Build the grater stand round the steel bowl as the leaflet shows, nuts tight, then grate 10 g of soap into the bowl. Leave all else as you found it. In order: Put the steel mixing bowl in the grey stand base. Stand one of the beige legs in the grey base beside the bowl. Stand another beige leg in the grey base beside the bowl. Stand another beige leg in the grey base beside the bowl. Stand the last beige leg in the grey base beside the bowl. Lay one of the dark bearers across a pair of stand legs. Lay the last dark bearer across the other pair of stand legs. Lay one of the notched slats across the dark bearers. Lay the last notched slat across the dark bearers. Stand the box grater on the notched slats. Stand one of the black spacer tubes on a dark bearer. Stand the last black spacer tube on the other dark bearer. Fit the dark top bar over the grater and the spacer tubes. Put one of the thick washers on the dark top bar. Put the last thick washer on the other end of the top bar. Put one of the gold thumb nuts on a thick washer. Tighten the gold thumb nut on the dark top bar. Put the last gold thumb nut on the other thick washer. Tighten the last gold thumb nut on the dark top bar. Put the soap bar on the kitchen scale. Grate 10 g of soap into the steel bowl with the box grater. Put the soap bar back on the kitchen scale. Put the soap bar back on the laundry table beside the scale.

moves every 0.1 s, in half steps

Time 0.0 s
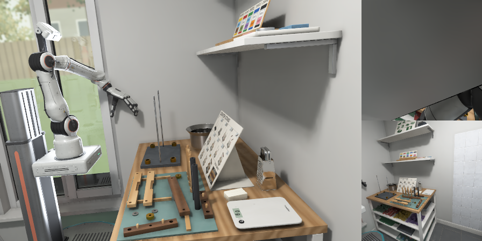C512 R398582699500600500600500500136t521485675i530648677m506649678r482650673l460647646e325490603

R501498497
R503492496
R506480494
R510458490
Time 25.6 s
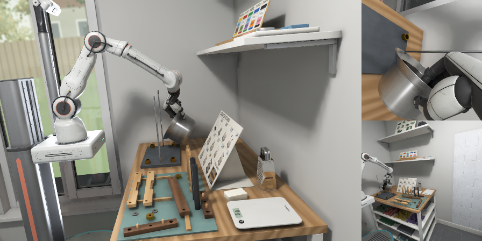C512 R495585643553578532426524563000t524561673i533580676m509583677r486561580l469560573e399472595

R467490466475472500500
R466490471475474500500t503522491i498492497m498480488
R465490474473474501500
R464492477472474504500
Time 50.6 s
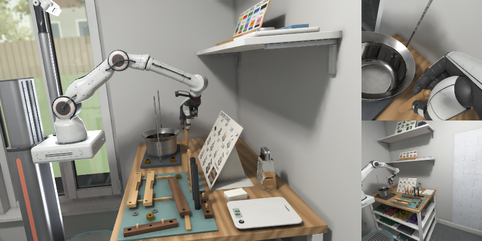C512 R501596635492600497468500595009t521551676i534581678m508582677r485561579l469560573e425496597

R476496600500470504500
R468498598501470506500
R460502596499468507500
R451504592496468509500
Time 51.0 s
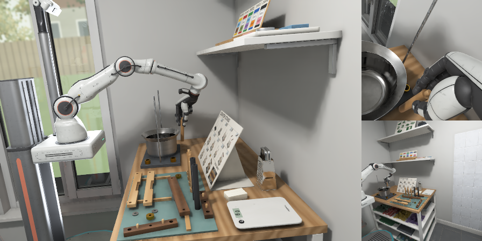C512 R495596656489599494447499584009t521551676i534581678m508582677r485561579l469560573e427505610

R445504586494470510500
R448506570494474510500
R457508554495478507500i496481492m500485493
R474516528497486504500
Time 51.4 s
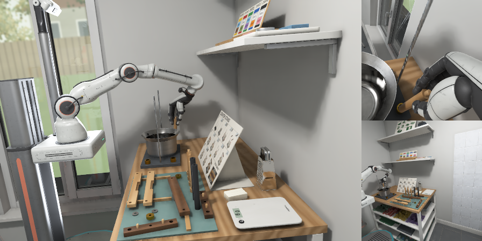C512 R484598672485598486430499572009t521551676i535581678m508582677r485561579l469560573e428513622

R490522506499496503500
hold
R500504496
hold
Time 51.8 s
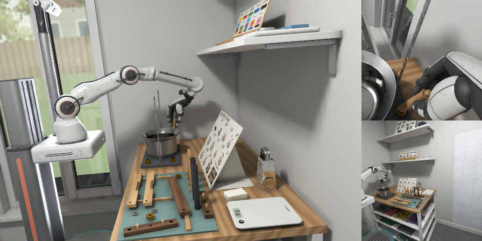C512 R483601673484598485429499570009t521551676i535581678m508582677r485561579l469560573e428515623

hold
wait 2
R498496497
R499496494
hold
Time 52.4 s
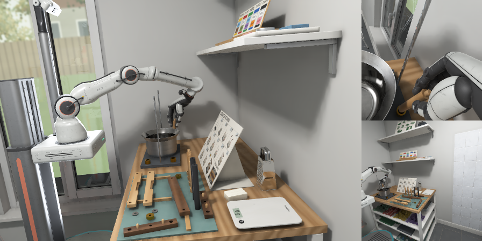C512 R483601673484598485429499570009t521551676i535581678m508582677r485561579l469560573e428515623

hold
hold
R499504498
R499510498501500502500
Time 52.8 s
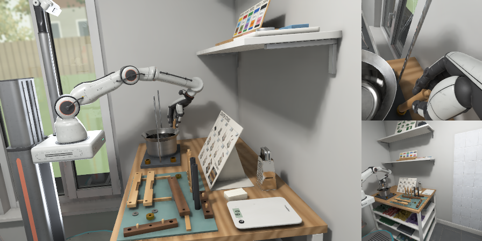C512 R483602673483598486429498570009t521551676i535581678m508582677r485561579l469560573e428515623

R499512498
R502508499
R504504503502500499500
R502502503i495480492
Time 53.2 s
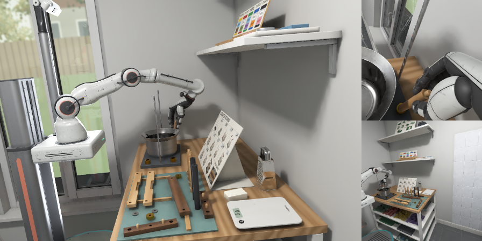C512 R484604674483598486429497570009t521551676i535581678m508582677r485561579l469560573e429518623

R497500499503500498500
R493498492506500494500
R488496486510500490500
R483496482513500486500
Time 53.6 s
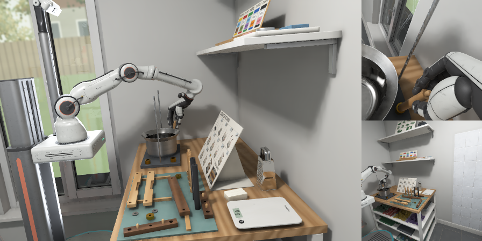C512 R483604672488599491429497570009t521551676i535581678m508582677r485561579l469560573e427512622

R479498479515500485500
R482500480516500487500
R486502483510500490500
R489502488508500493500
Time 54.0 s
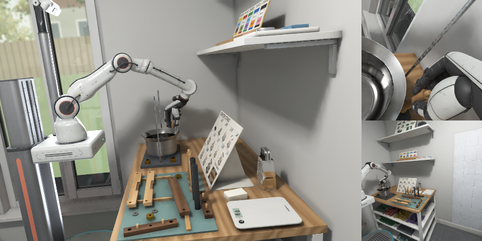C512 R480605670496600500429498570009t521551676i535581678m508582677r485561579l469560573e422499617

hold
hold
hold
R498498497
hold
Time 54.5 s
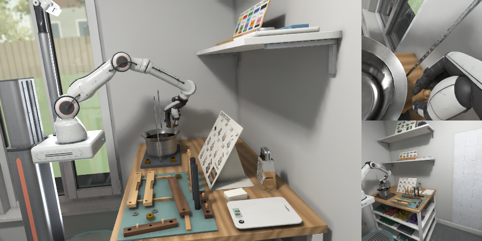C512 R480605669497600501429497570009t521551676i535581678m508582677r485561579l469560573e421497616

R498504497496500500500
R499510498493500499500
R497512499491500500500
R498510497491500500500
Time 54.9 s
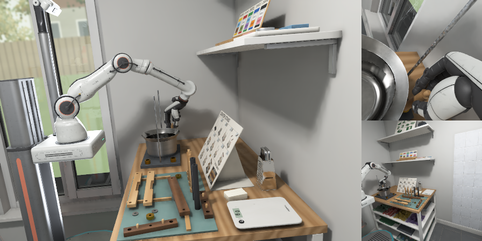C512 R480607669497600496429500570009t521550676i535580678m508582677r485561579l469560573e422499617

hold
R500502496497500499500
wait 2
Rt503525491i496485494m500488495
Rt501509497i498495498m500496498
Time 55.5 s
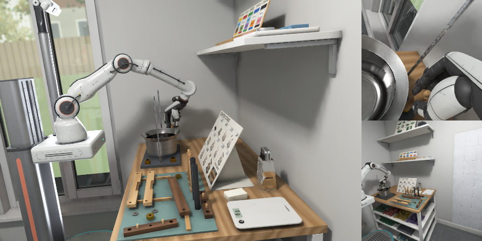C512 R480608669497600495429501570010t521550676i535581678m508582677r485561579l469560573e422500618

R497502495t500499500i500501500m500501500
Rt500499500i500501500
Rt500499500i500501500m500502500
Rt500498500i500502500m500502500
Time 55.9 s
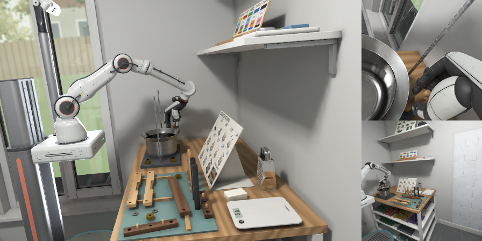C512 R480608669497600495429502570015t521548676i535583678m508584677r485561579l469560573e422499618

Rt500495500i500507500m500506500r500499502l500499502
Rt500490500i500512500m501512501r500500505l500500504
Rt500493500i499509500m501509501r500497508l501498505
Rm501504500r500499504l502497508
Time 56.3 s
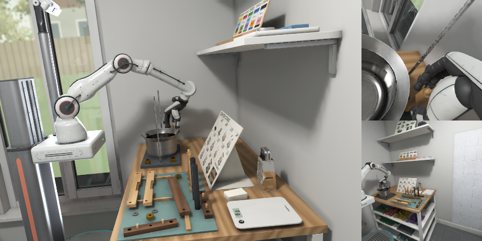C512 R480608669497600494429502570034t521539676i535594678m509595678r486559586l469558578e422500618

Rr501496506l501497505
R499496498r500497505l501498504
Rr500498504l500500502
Rr500500503l501500502
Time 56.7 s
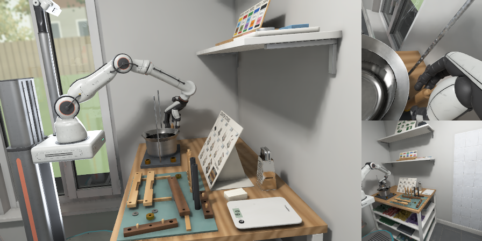C512 R480608669497600494429502570034t521539676i534594678m509594678r486556592l469556583e422500618

R498494497r500501502
R498484497
R497472499r500501501
R497454499
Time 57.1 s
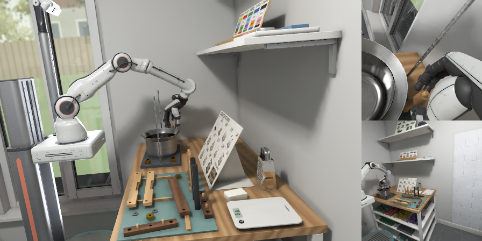C512 R480604669497600494429502570034t521539676i534594678m509594678r486557594l470556584e421498618

R499442498
R498448497
R498466497
R497482499
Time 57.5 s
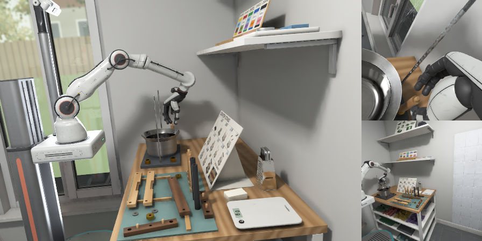C512 R480595669497600495429502570034t521539676i534594678m509594678r486557594l470556584e418494617

hold
hold
hold
R498496497500504500500
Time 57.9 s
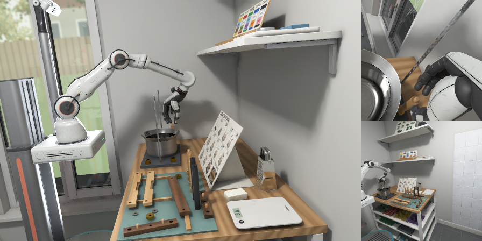C512 R480594669497600494429502570034t521539676i534594678m509594678r486557594l470556584e418494617

R498492497500508500500
R499486498500516500500
R499482498500524500500
R498478497500530500500
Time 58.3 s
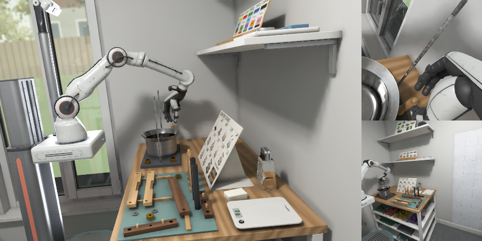C512 R480592669496600494437502578034t521539676i534594678m509594678r486557594l470556584e416491615

R498476497500532500500
R499474498502534499500
R499476498502534499500
R498474497502534499500
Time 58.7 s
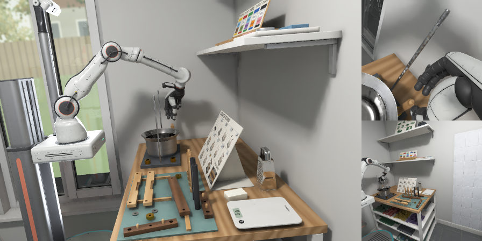C512 R480587669494600495462502592034t521539676i534594678m509594678r486557594l470556584e411484611

R498476497500532500500
R498478497499530498500
R498480497501526497500
R498484497502518499500
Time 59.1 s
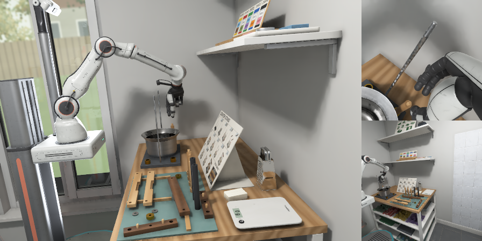C512 R480583669494600497483502599034t521539676i534594678m509594678r486557594l470556584e405478608

R498490497502510499500
R499496498502506499500
hold
hold
hold
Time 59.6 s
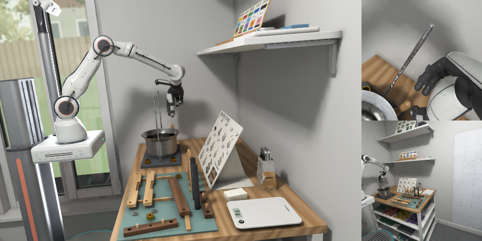C512 R480582669494600498487502599034t521539676i534594678m509594678r486557594l470556584e403476608

B496492500
B490479500
B484465500
B480455500
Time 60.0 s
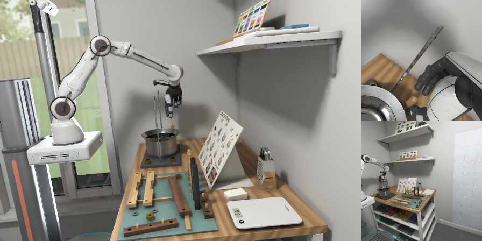C512 R477582660494600497486502599034t521539676i534594678m509594678r486557594l470556584e400476599

B478450500
R498498501500500500500 B478449500
B479453500
B483463499
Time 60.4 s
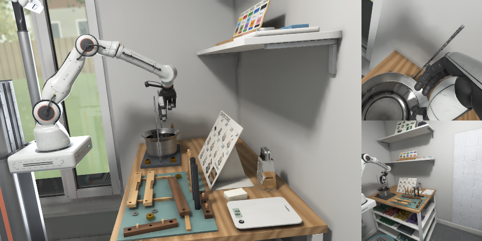C512 R468582638494600497487502599034t521539676i534594678m509594678r486557594l470556584e391476577

B489477499
B496490500
hold
hold
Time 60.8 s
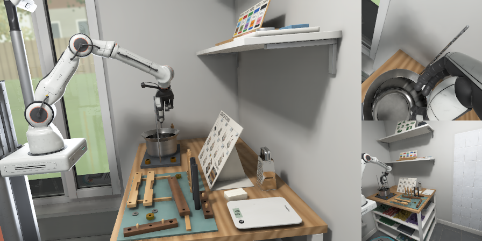C512 R466582632494600498487502599034t521539676i534594678m509594678r486557594l470556584e389476571

hold
hold
R503498485500502500500t500498500i499502500m500502500
R513502470500506500500
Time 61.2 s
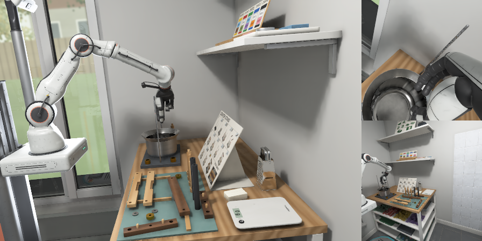C512 R466582631494600497487502599035t521538676i534595678m509595678r486557594l470556584e389476571

R526506444500512500500i500501500
R537508422500516500500
R542508408500518500500
R544508402497518499500
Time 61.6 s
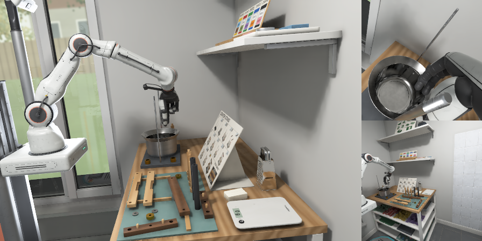C512 R474584616494600498498502600038t521537676i534596678m509596678r486557594l470556584e391477565

R541508401497518499500
R540508400499520498500
R539510398498520497500
R537510399498520497500
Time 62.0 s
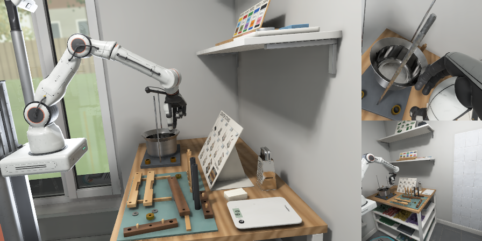C512 R481586597494600499511502599038t521537676i534596678m509596678r486557594l470556584e394478557

R537508402498520497500
R536508400498520497500
R535510398498522497500
R535512398498522497500
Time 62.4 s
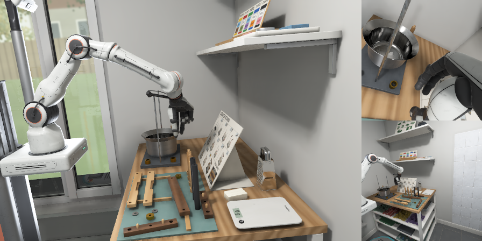C512 R490588575495600499526502596038t521537676i534596678m509596678r486557594l470556584e396480548

R535512403497522495500
R535514403497522495500
R535520407499522494500
R531526421500520496500
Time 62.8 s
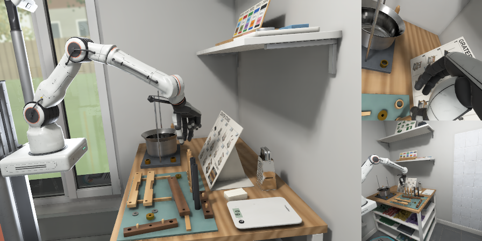C512 R499592551498600499544501590038t521537676i534596678m509596678r486557594l470556584e398483540

R519530453501514497500
R507526484
R500514500
R498504501
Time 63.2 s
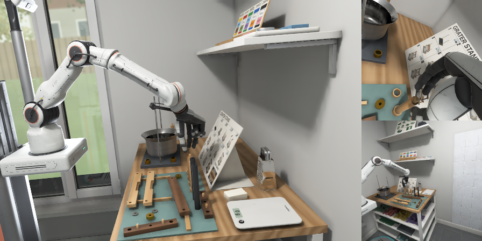C512 R501598545499600500550500587038t521537676i534596678m509596678r486557594l470556584e401487537

hold
hold
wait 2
R497498502
R497498504
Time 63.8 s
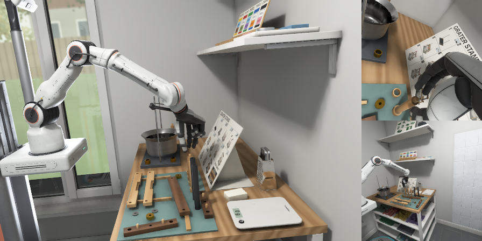C512 R501598545499600500549501587038t521537676i534596678m509596678r486557594l470556584e401486537

hold
hold
hold
R498512501t501501500i500499500
R500528500t501510498i499495499m500496499r500500497l500500498
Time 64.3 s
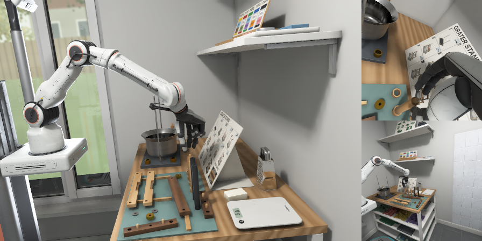C512 R501599545499600500549501587038t521537676i534596678m509596678r486557594l470556584e401487537

R500540500t501502500i500499500m500499500r499500500l500500501
R500542500499500498500t501509498i499495499m500495499r500500498l500500499
R497540499t500496502i500501501m500500501r500500501l500500501
R497532499t500503500i500498500m500498500r500500499l501500499
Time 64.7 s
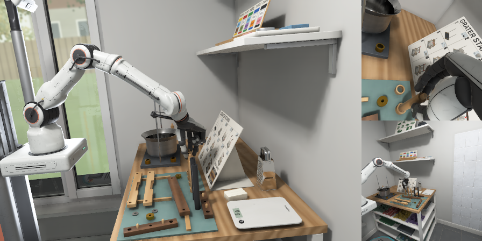C512 R502608545499600499549501587027t522544675i533592677m509592677r486557592l469556583e404491537

R497516499t499495502i501502501m500502501r500500502l501500501
Rt500497500r500500501
Ri500502500l500500501
Rt500503500i500496500m500497500
